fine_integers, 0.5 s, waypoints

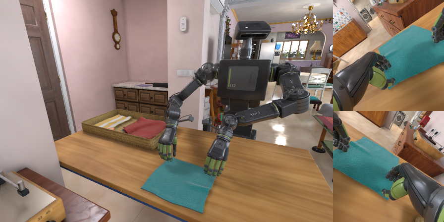R 580 -246 834, 8 15 -99, 100 1 8, 35, tips 15 22 125, 21 71 125, 4 72 125, -13 73 122, -27 75 109. L 591 -60 833, 7 -15 -99, -100 4 -7, 35, tips 15 -21 124, 21 -72 125, 4 -72 125, -13 -72 122, -28 -74 109. Base. Camera 1214 57 1295, -84 -44 -31, -46 89 -1
58025,-24563,83422,-21600,-21927,-2513,3522,1500,2151,12453,2125,7148,12518,372,7198,12513,-1251,7277,12167,-2725,7481,10940,59134,-5958,83340,21193,-22248,2430,3548,1488,-2143,12427,2137,-7180,12516,408,-7203,12498,-1268,-7218,12182,-2798,-7413,10944,0,0,0

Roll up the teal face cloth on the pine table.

57811,-24419,82612,-21661,-21818,-2340,3475,1457,2198,12379,2122,7135,12491,375,7205,12509,-1254,7267,12168,-2746,7491,10959,58873,-5932,82471,21320,-22183,2285,3536,1487,-2119,12440,2146,-7211,12529,410,-7207,12495,-1261,-7194,12177,-2794,-7429,10944,4,-8,0
